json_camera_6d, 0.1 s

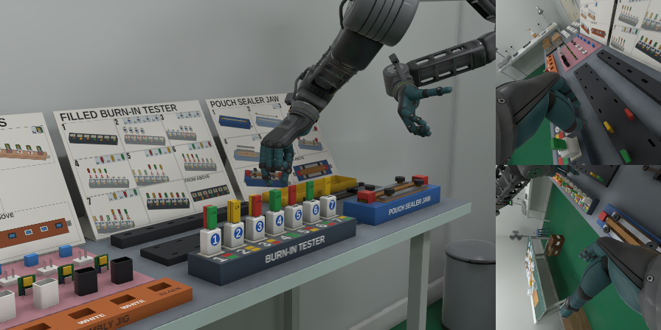R 452 -139 1481, 58 13 -80, -59 75 -30, 96, tips 15 -12 123, 21 106 124, 4 106 125, -13 107 122. L 61 29 1308, -3 98 21, 74 -12 67, 15, tips 15 -26 125, 15 -68 125, 6 -43 74, -10 -40 66. Base. Camera 391, 0 -98 -18
{"right": {"position": [0.452, -0.139, 1.481], "rotation": [-0.567, -0.647, -0.510, -0.585, 0.752, -0.304], "gripper": 0.096, "thumb": [0.015, -0.012, 0.123], "index": [0.021, 0.106, 0.124], "middle": [0.004, 0.106, 0.125], "ring": [-0.013, 0.107, 0.122]}, "left": {"position": [0.061, 0.029, 1.308], "rotation": [-0.676, -0.172, 0.716, 0.736, -0.121, 0.666], "gripper": 0.015, "thumb": [0.015, -0.026, 0.125], "index": [0.015, -0.068, 0.125], "middle": [0.006, -0.043, 0.074], "ring": [-0.010, -0.040, 0.066]}, "base": [0.000, 0.000, 0.000]}

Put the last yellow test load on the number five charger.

{"right": {"position": [0.451, -0.139, 1.481], "rotation": [-0.567, -0.647, -0.510, -0.586, 0.752, -0.304], "gripper": 0.096, "thumb": [0.015, -0.012, 0.123], "index": [0.021, 0.106, 0.124], "middle": [0.004, 0.106, 0.125], "ring": [-0.013, 0.107, 0.122]}, "left": {"position": [0.061, 0.045, 1.343], "rotation": [-0.708, -0.135, 0.693, 0.706, -0.131, 0.696], "gripper": 0.015, "thumb": [0.015, -0.026, 0.125], "index": [0.015, -0.068, 0.125], "middle": [0.006, -0.044, 0.074], "ring": [-0.010, -0.040, 0.066]}, "base": [0.000, 0.000, 0.000]}
